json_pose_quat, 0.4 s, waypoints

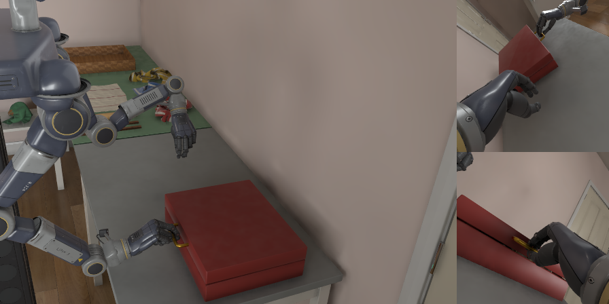R 348 -186 86, 89 0 -45, 45 0 89, 0, tips 15 41 123, 24 51 125, 6 50 125, -10 43 56, -22 42 51. L 477 166 167, 0 0 -100, 0 100 0, 18, tips 15 -30 124, 23 -63 125, 6 -64 125, -10 -40 66, -21 -39 60. Base. Camera 25 -1226 952, 37 80 -47, 92 -39 5
{"right": {"position": [0.348, -0.186, 0.086], "rotation": [0.372, 0.603, 0.600, 0.371], "gripper": 0.000, "thumb": [0.015, 0.041, 0.123], "index": [0.024, 0.051, 0.125], "middle": [0.006, 0.050, 0.125], "ring": [-0.010, 0.043, 0.056], "little": [-0.022, 0.042, 0.051]}, "left": {"position": [0.477, 0.166, 0.167], "rotation": [0.000, -0.001, 1.000, 0.001], "gripper": 0.018, "thumb": [0.015, -0.030, 0.124], "index": [0.023, -0.063, 0.125], "middle": [0.006, -0.064, 0.125], "ring": [-0.010, -0.040, 0.066], "little": [-0.021, -0.039, 0.060]}, "base": [0.000, 0.000, 0.000]}

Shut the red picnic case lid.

{"right": {"position": [0.345, -0.187, 0.076], "rotation": [0.369, 0.604, 0.602, 0.369], "thumb": [0.013, 0.057, 0.117], "index": [0.021, 0.041, 0.121], "middle": [0.006, 0.043, 0.121], "ring": [-0.011, 0.042, 0.056], "little": [-0.021, 0.041, 0.052]}, "left": {"position": [0.477, 0.167, 0.168], "thumb": [0.015, -0.031, 0.125], "middle": [0.006, -0.063, 0.125]}}
